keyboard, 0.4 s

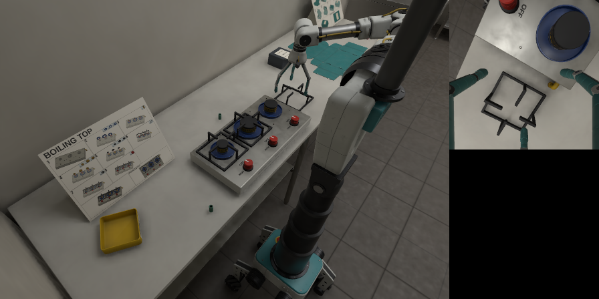R 342 812 1178, 0 100 -1, -76 0 65, 150, tips 0 -82 200, 70 41 200, -70 41 200. Base. Camera 946, 1 73 68, 100 -1 0

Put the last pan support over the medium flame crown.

> d49 f29 w44 z7
